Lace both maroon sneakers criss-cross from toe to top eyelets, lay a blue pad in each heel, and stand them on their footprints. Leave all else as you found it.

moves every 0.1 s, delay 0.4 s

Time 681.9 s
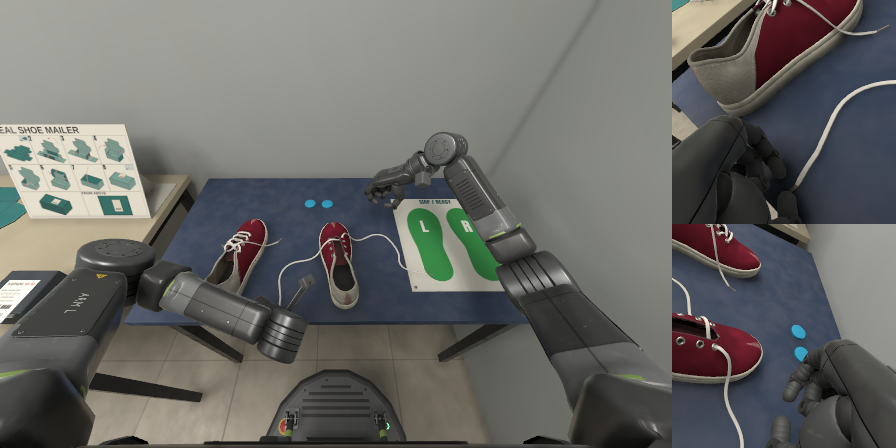C549 R533615365496600493411499546006t518532606i518562608m506543574r490540566l478539560e591594296 L463652300509598519589500455005t517467607i518438608m506457574r490460566l479461560e409587294 E500546

L501499499
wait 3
L499487499500503500500
L499475499500506500500
L499471500500512500500
L499476500500517500500e488475503
L499480501500519500500e486473501
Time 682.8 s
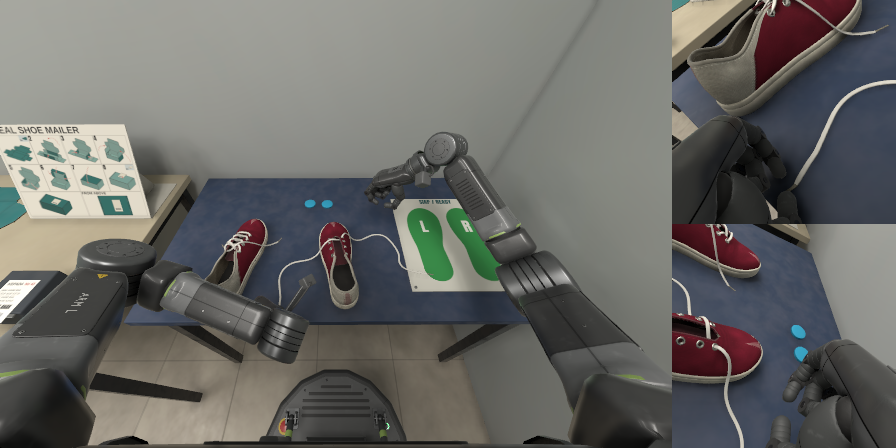C549 R533614365496600493411499546006t518532606i518562608m506543574r490540566l478539560e591594296 L463652300509598519589500455005t517467607i518438608m506457574r490460566l479461560e409587294 E500546

L500482503500520500500e484473499
L500485506500520500500e483474496
L500487510500520501500e482474495
L501488515500520501500e482474492
L502490517500519501500e483475491
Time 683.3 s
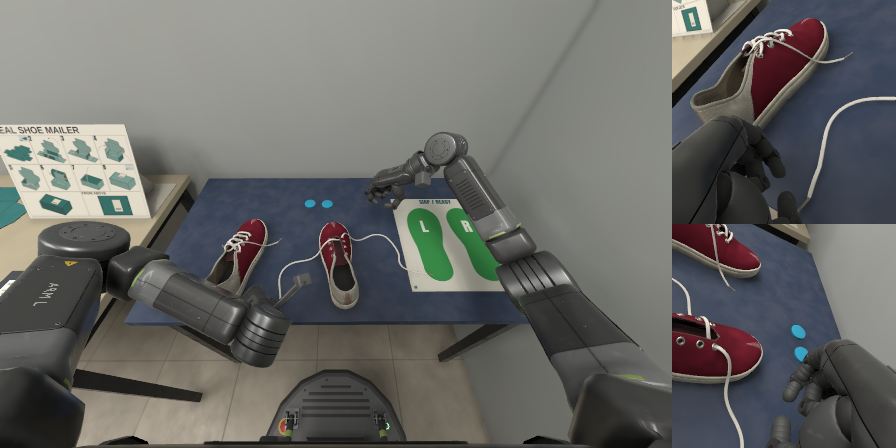C549 R533615365495600493411499546006t518532606i518562608m506543574r490540566l478539560e591594296 L463640301514598516575500434005t517467607i518438608m506457574r490460566l479461560e404577295 E500546

L502491519501519501500e483476490
L502493519501520501500e484478489
L502492519501520501500
L502492519500520502500
L502492519500519502500
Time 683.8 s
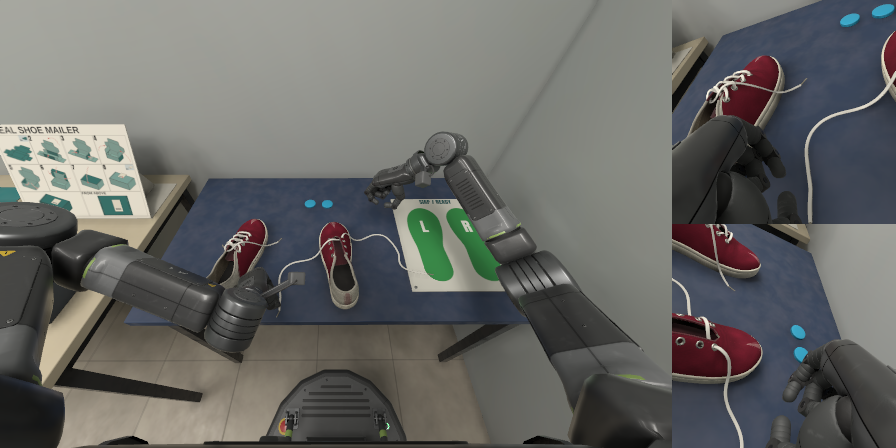C549 R533614365496600493411499546006t518532606i518562608m506543574r490540566l478539560e591594296 L464635307517598510548501412005t517467607i518438608m506457574r490460566l479461560e395564292 E500546

L502492519500519501500
L502492518501519501500
L502492519501520501500e490492488
L502492519500520501500e492492490
L502492519500520501500
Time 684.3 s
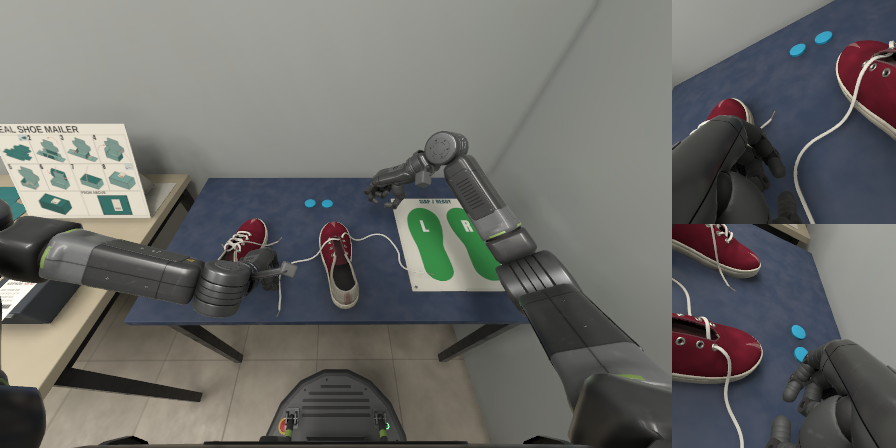C549 R533614364496600493411499546006t518532606i518562608m506543574r490540566l478539560e591594296 L464631317517598505516502401005t517467607i518438608m506457574r490460566l479461560e388554286 E500546

L502492518501520502500e497490496
L502492518501519502500e499493498
L503491519501519501500e502491501
L503492519500520501500e506487505
Re502497501 L502492519500520502500e508486507
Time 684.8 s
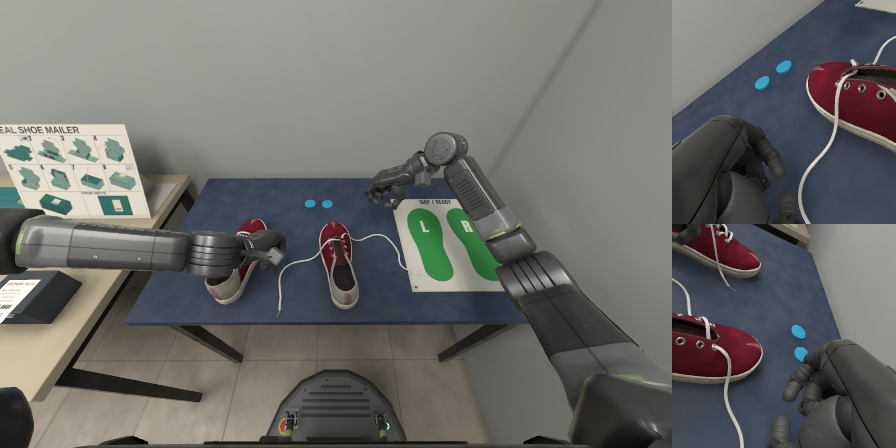C549 R533615365496600493411499546006t518532606i518562608m506543574r490540566l478539560e591594296 L465628327515599500481502402005t517467607i518438608m506457574r490460566l479461560e384549281 E500546

L502491519501520502500e509486508
R501498499500500500500 L503491519501520501500e511488510
L503493518501520501500e511495511
L502492519501520502500e509504510
L502493518501520502500
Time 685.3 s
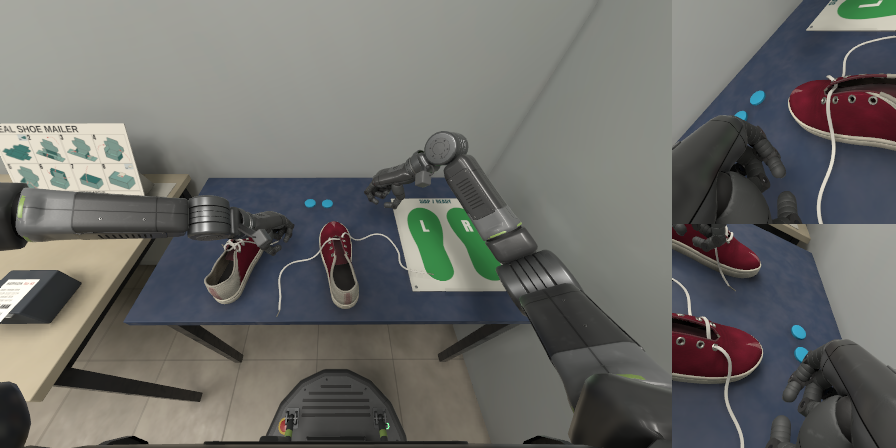C549 R533614364496600493411499545006t518532606i518562608m506543574r490540566l478539560e591594296 L466624337512599495450502414005t517467607i518438608m506457574r490460566l479461560e386543282 E500546

L503492517500519501500
L503492515500517501500
L502494510500513501500
L502496505501509500500
L501497504501506500500
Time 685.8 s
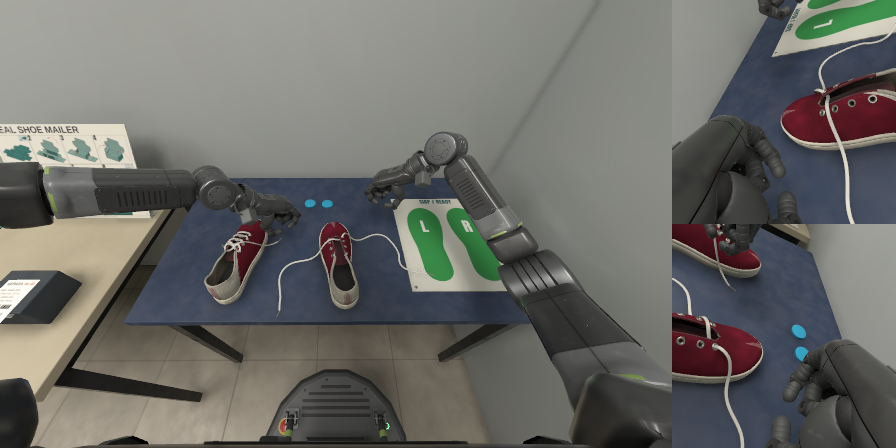C549 R533614364496600493411499545006t518532606i518562608m506543574r490540566l478539560e592593296 L467621347507600493424501435005t517467607i518438608m506457574r490460566l479461560e390542287 E500546

L501498503500504500500
L501498502500503500500
L500499500
hold
hold
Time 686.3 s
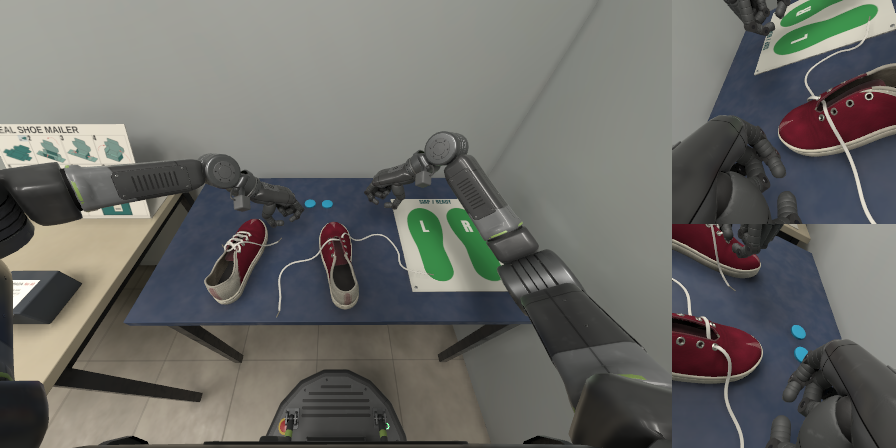C549 R533614364496600493411499545006t518532606i518562608m506543574r490540566l478539560e592593296 L467619351505600492413501450005t517467607i518438608m506457574r490460566l479461560e393548290 E500546

Rt500499501i500501501m500500501
Rt500493508i499509510m500501511r500499505l501500501
Rt501480517i498525517m499510532r499501525l501498514
Rt501464516i501536513m497538547r498527550l499510538
Rt498465509i504532505m498560538r497557549l494542547
Rt498476501m499553519r499559529l492562529
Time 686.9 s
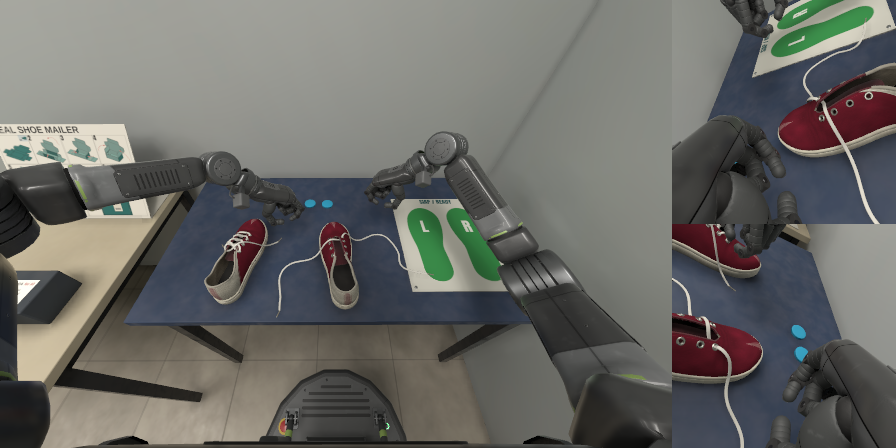C549 R533614364496600493411499545006t518532607i518563609m506543574r490540566l478539560e592593296 L467619352505600492412501452005t517467607i518438608m506457574r490460566l479461560e393549290 E500546

Rt497489499i503507499m500529503r499542506l494551506
Rm500510499r500516498l499525495
Rr500508498l500510495
R506498500500501500500r500504499l500506497 L507497497
R516495501499503500500 L520495492
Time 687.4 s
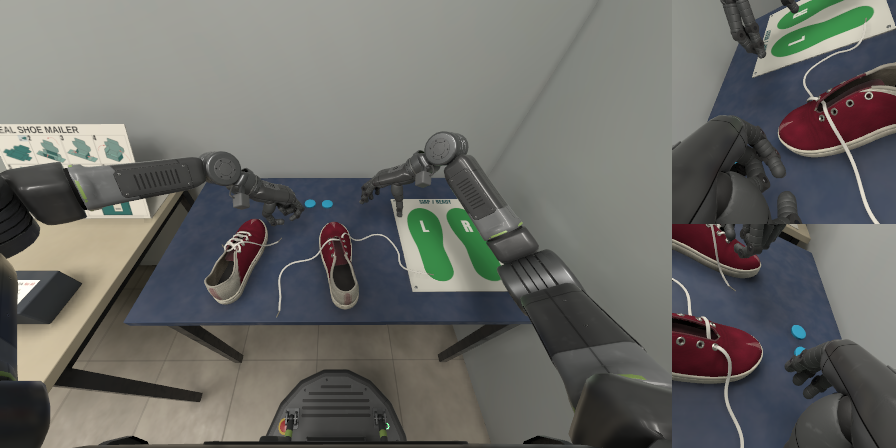C549 R533614364496600493411499545096t516490624i520605624m504601626r487594624l472586609e592593296 L467619352505600492412500452005t517467607i518438608m506457574r490460566l479461560e393549290 E500546

R530492503499506501500 L535492487e516484511
R542490504499508501500 L546489483e523480515
R550489505498509501500 L551487482e527479516
R551488505498509501500 L553488480e532479517
R551487506498510502500 L553489481500498500500
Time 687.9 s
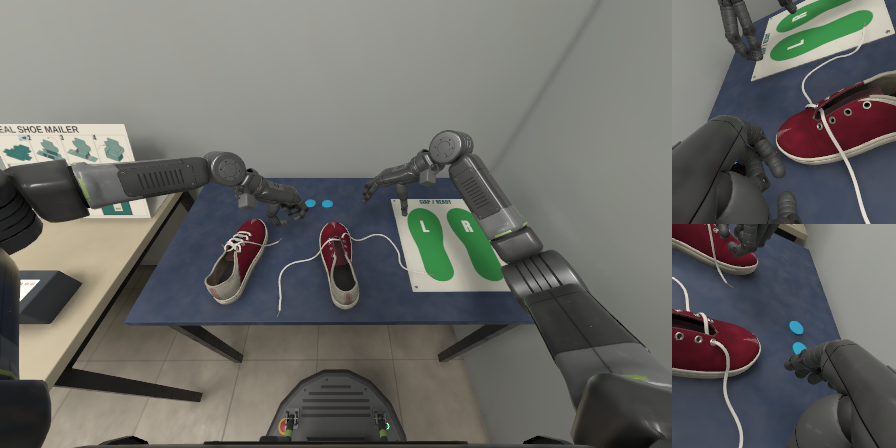C549 R537613365496600492412500548096t515488623i521606624m504606625r487607621l472604603e593593295 L472618350505600492412501452005t517467607i518438608m506457574r490460566l479461560e395548291 E500546

R551487506498510501500 L553490481499496499500
R551487506498510501500 L551492484498492497500
R550487505498510501500 L547495487497487495500
R548488505498509501500 L541498491496483494500e537485508
R543488504499508501500 L535500493496481494500e531494507
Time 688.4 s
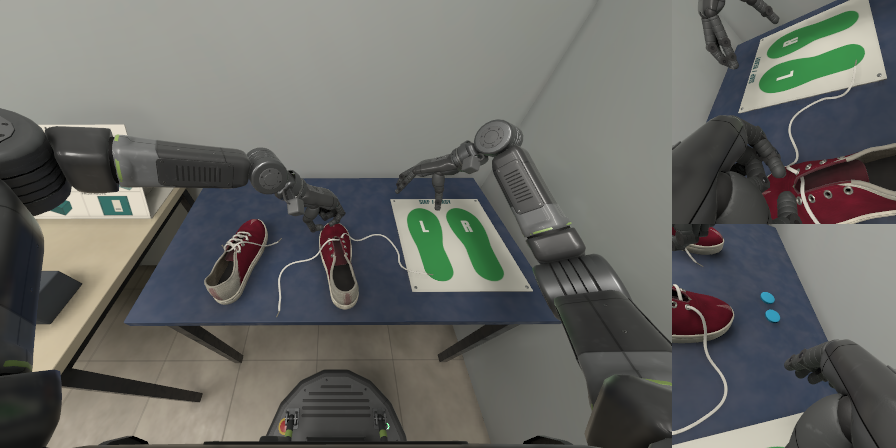C549 R561608368491599490421499561096t515488623i521606624m504607625r487607621l472604602e603589292 L497613342505600492413500451005t517467607i518438608m506457574r490460566l479461560e408537299 E500546

R534490504499507501500 L530501495496481493500
R523492502500505500500 L527501496496481493500
R512496500 L526501497495481493500
R505498499500501499500 L526502497495481493500
L526502497496481494500e518523508
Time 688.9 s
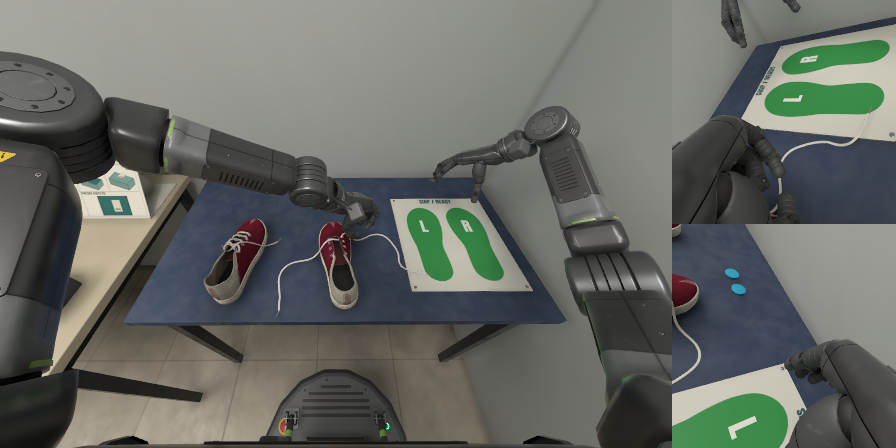C549 R584603372487599488432500573096t515488623i521606624m504607625r487607621l472604602e609583290 L519612337515598489428503431005t517467607i518438608m506457574r490460566l479461560e426529305 E500546

R499498499 L527502496496481494500e521521507
L528503496496481493500e524520506
L528505496496481493500
L529512495496482494500
L532522494496483495500
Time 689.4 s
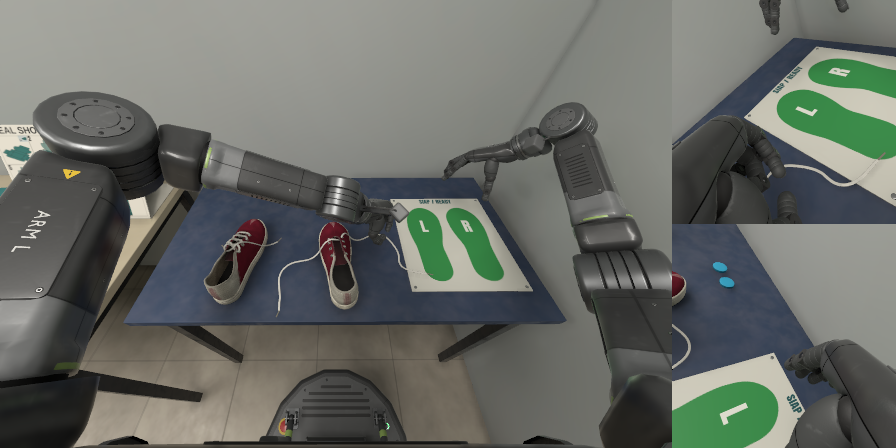C549 R590602372487598488434500575096t515488623i521606624m504607625r487607621l472604602e610580289 L533613336529595489453504412005t517467607i518438608m506457574r490460566l479461560e434538309 E500546

L532533493497488496500
L528542494499494497500e527557496
L523547494e519569490
L520550494e517574484
L517543495e516561481
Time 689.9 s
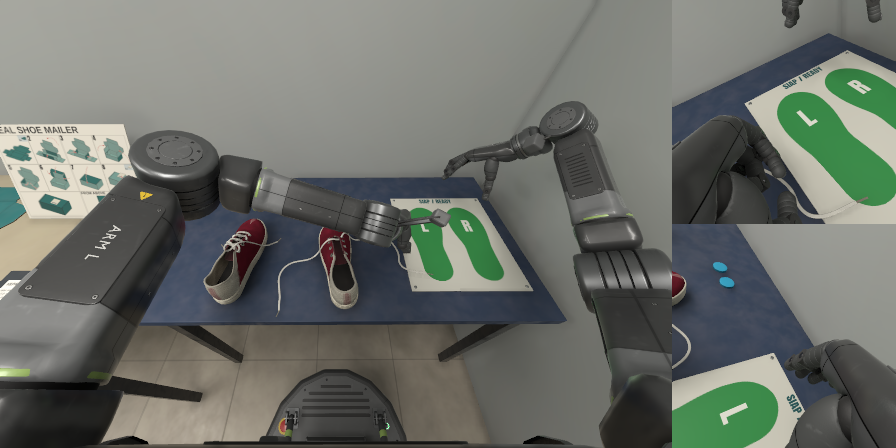C549 R589601372487599489434500575096t515488623i521606624m504607625r487607621l472604602e610580290 L549620335541591493483500402005t517467607i518438608m506457574r490460566l479461560e448550311 E500546

L513534495e514547482
L508520497e510528487
L503509498e505514493
hold
hold
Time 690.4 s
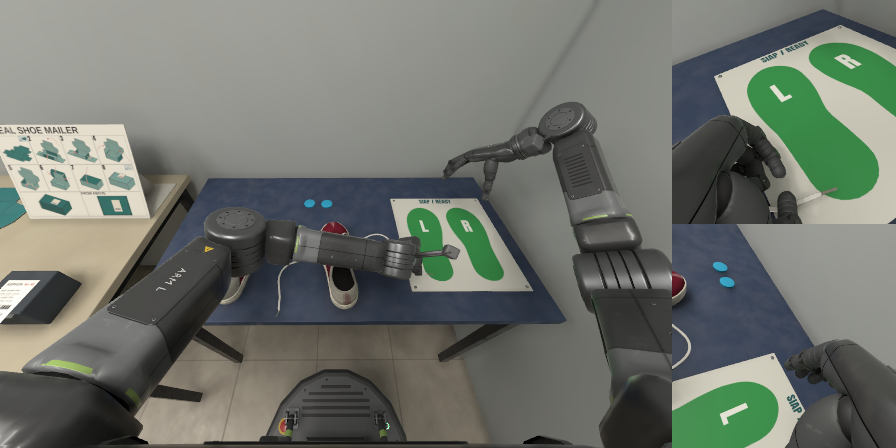C549 R589602372487599488434500575096t515488623i521606624m504607625r487607621l472604602e610580290 L561643333543590493486499401005t517467607i518438608m506457574r490460566l479461560e458580306 E500546

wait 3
R498498499 L498498499
hold
hold
R499498499
hold
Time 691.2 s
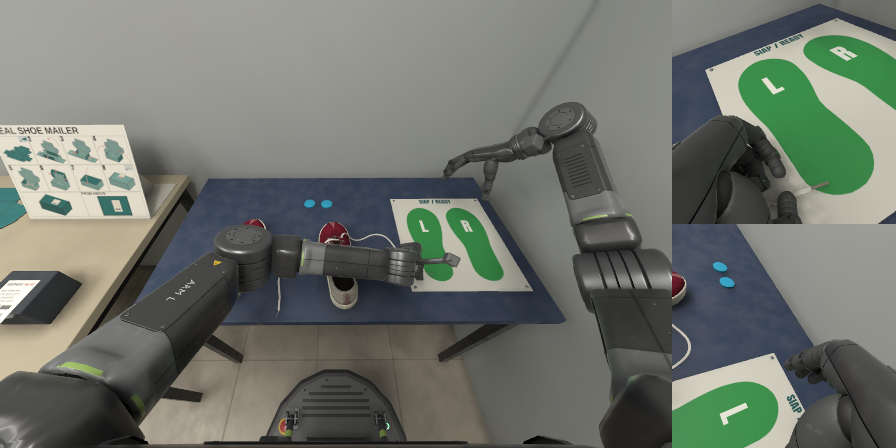C549 R589602373487599488434500575096t515488623i521606624m504607625r487607621l472604602e610580290 L562647332543590494485500401005t517467607i518438608m506457574r490460566l479461560e460588303 E500546

hold
L500507499e502511494
L500514498500499500500e502520489
L499516498e502521489
L499510499e501515492
L499505499
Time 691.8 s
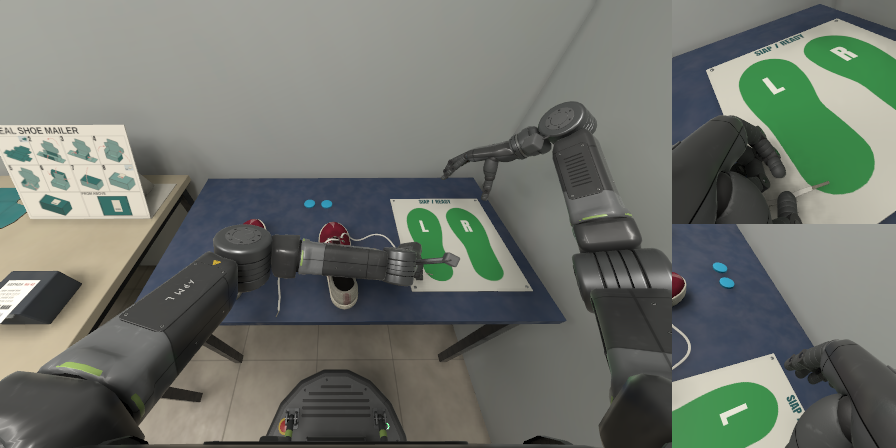C549 R589601373487599488434500575096t515488623i521606624m504607625r487607621l472604602e610580290 L562647332543590494485500401005t517467607i518438608m506457574r490460566l479461560e460588303 E500546

hold
L499500499
Lt500498500i500503500
Lt500495500i500505500
hold
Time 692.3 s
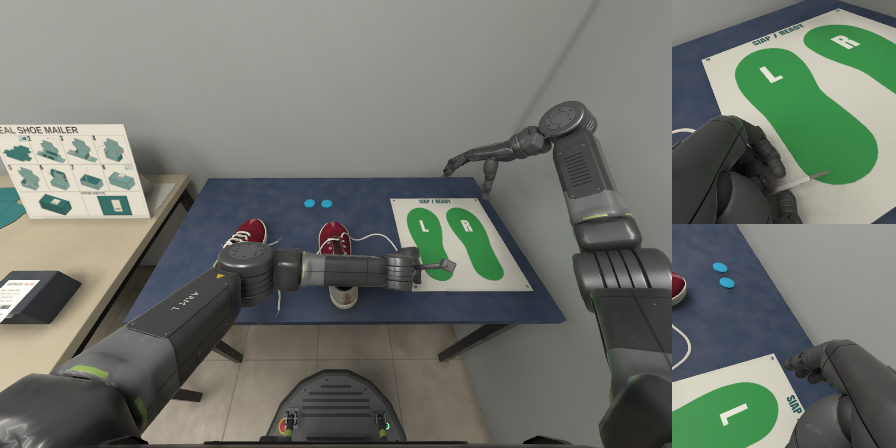C549 R589601373487599488434500575096t515488623i521606624m504607625r487607621l472604602e610580290 L562652332543590494486500401005t518467606i518438608m506457574r490460566l479461560e460595299 E500546

Li500505500
Li500505500
hold
Lt499499500i500505500
Lt499498500
Lt500497500i501504499
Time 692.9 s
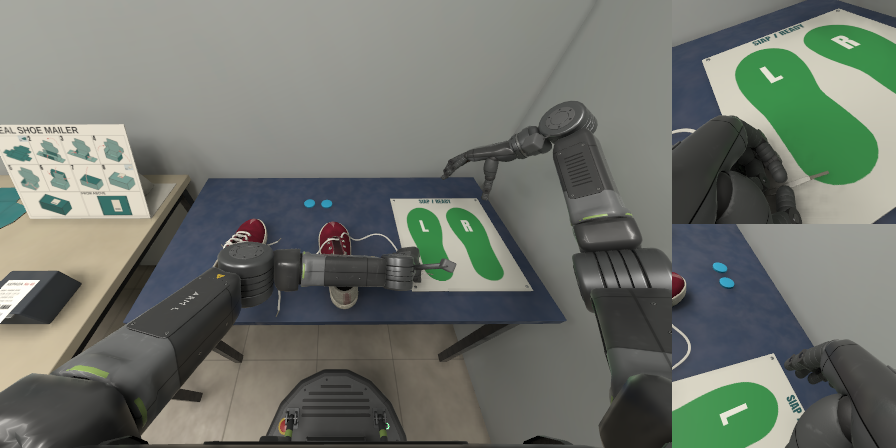C549 R589601373487599488434500575096t515488623i521606624m504607625r487607621l472604602e610580290 L562652332543590494486500401000t518462606i519444608m506457574r490460566l479461560e460595299 E500546

Lt500496500i501505499
hold
Lt500500499i500501499
Lt500496498i501504497m500500499r500500499l500500499
Lt500495497i501505496m500500497r500500497l501500497
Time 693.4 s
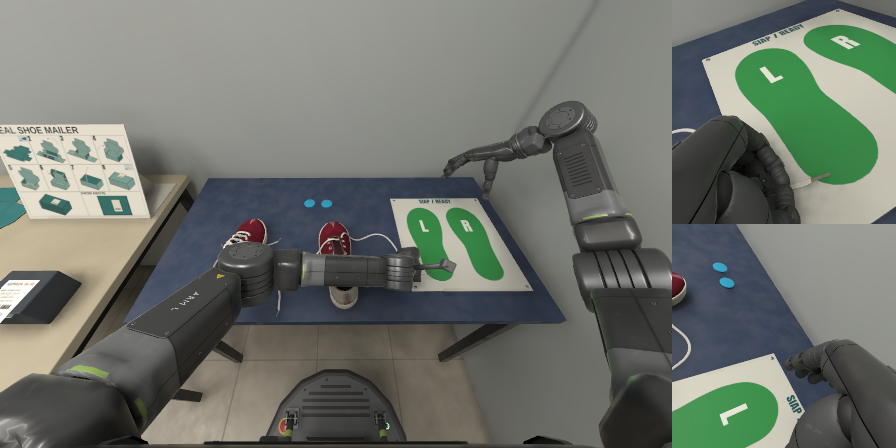C549 R589601373487599489434500575096t515488623i521606624m504607625r487607621l472604602e610580290 L562652332543590494486500401000t518461607i519448608m506457574r490460566l479461560e460595299 E500546

hold
Li500505497m500500497r500500497
Lm500500497r500500497l500500498
Lm500500497l500500498
Lm500500497r500500497l500500498
Lm500500497l500499498
L498492500m500500497r499499498l500499498e499501499
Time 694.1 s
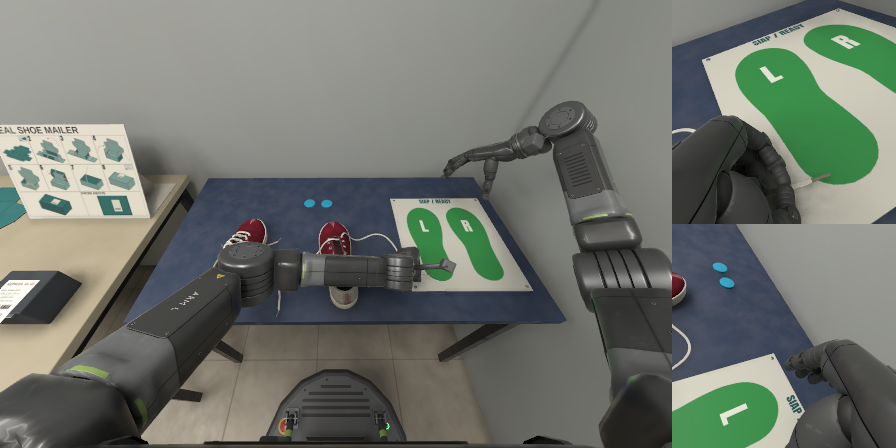C549 R589601373487599488434500575096t515488623i521606624m504607625r487607621l472604602e610580290 L562652332543590494486500401000t518461606i520449608m506457571r491460563l479461557e460595299 E500546

L497479501500501501500m500499498l500499498e496501500
L490469509502504504500t500496498i501504497e491490507
L477469522504508509500t500497499i501503498r500499500e485476515
L467472533505511512500m500500502r500499501l500500501e481466519
L463476536506512514500e480464518
